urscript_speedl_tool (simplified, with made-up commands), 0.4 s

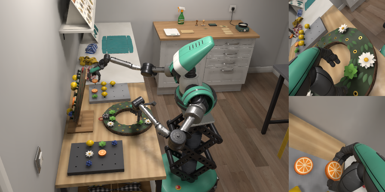R -376 1170 1964, -1 100 0, -100 -1 8, 42, tips 15 17 124, 24 74 125, 6 74 125, -10 40 61, -21 40 55. L -18 1168 1490, -2 100 0, 12 0 -99, 56, tips 15 -11 124, 24 -82 125, 7 -83 125, -10 -41 59, -22 -39 54. Base. Camera 1271, 1 56 83, 100 -2 0

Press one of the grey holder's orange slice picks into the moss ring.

right: speedl(in_tool([0.128, -0.140, -0.063, -0.01, 0.02, -0.59]), a=5)
right: rq_move(184)
right: set_thumb([0.000, 0.000, 0.000])
right: set_index([0.000, 0.000, 0.000])
right: set_middle([0.000, 0.000, 0.000])
right: set_ring([0.000, 0.001, -0.004])
right: set_little([0.000, 0.001, -0.002])
left: speedl(in_tool([-0.160, 0.157, 0.005, -0.03, -0.08, -0.66]), a=5)
left: rq_move(91)
left: set_thumb([0.000, 0.000, 0.000])
left: set_index([0.000, 0.000, 0.000])
left: set_middle([0.000, 0.000, 0.000])
left: set_ring([0.000, 0.002, 0.009])
left: set_little([-0.001, -0.001, 0.006])
set_base([0.000, 0.000, 0.000])
